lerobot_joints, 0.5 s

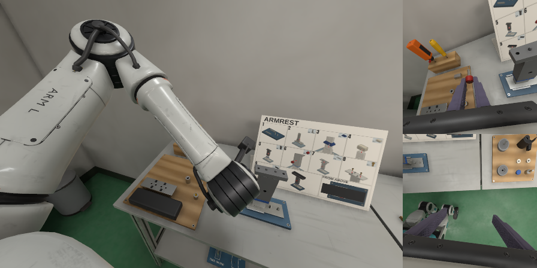R joints -8 115 31 111 -58 100 -148, 344 -375 271, 0 0 -100, 0 -100 0, 128. L joints 124 18 -121 131 -112 88 117, 453 150 148, 66 32 -68, 19 -95 -26, 20. Torso joints 317. Base. Head 30 32. Camera 148 44 498, 74 42 -53, 49 -87 0
{"right_j1.pos": -7.6, "right_j2.pos": 115.3, "right_j3.pos": 30.6, "right_j4.pos": 111.0, "right_j5.pos": -58.4, "right_j6.pos": 99.7, "right_j7.pos": -147.6, "right_grip.pos": 100, "left_j1.pos": 123.6, "left_j2.pos": 17.6, "left_j3.pos": -121.2, "left_j4.pos": 130.8, "left_j5.pos": -111.9, "left_j6.pos": 88.2, "left_j7.pos": 116.6, "left_grip.pos": 16, "t1.pos": 316.8, "forward.pos": 0.0, "left.pos": 0.0, "turn_left.pos": 0.0, "pan.pos": 29.6, "tilt.pos": 31.9}

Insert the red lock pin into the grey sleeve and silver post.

{"right_j1.pos": -7.6, "right_j2.pos": 115.1, "right_j3.pos": 30.5, "right_j4.pos": 111.1, "right_j5.pos": -58.4, "right_j6.pos": 99.6, "right_j7.pos": -147.6, "right_grip.pos": 100, "left_j1.pos": 116.3, "left_j2.pos": -4.6, "left_j3.pos": -114.0, "left_j4.pos": 116.7, "left_j5.pos": -105.1, "left_j6.pos": 93.6, "left_j7.pos": 124.2, "left_grip.pos": 0, "t1.pos": 317.2, "forward.pos": 0.0, "left.pos": 0.0, "turn_left.pos": 0.0, "pan.pos": 29.4, "tilt.pos": 32.0}
